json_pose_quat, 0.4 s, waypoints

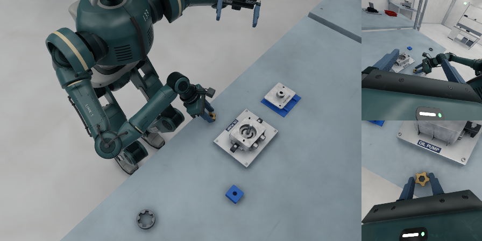R 450 50 26, 47 35 -81, 61 -79 1, 38. L 378 230 316, 54 -82 -21, -82 -56 10, 110. Base. Camera 774 -471 928, -36 40 -84, 73 68 1
{"right": {"position": [0.450, 0.050, 0.026], "rotation": [0.096, -0.901, -0.306, -0.292], "gripper": 0.038}, "left": {"position": [0.378, 0.230, 0.316], "rotation": [0.326, 0.701, -0.334, 0.539], "gripper": 0.110}, "base": [0.000, 0.000, 0.000]}

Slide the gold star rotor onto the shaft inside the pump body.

{"right": {"position": [0.480, 0.055, 0.078], "rotation": [0.086, -0.911, -0.274, -0.296], "gripper": 0.000}}
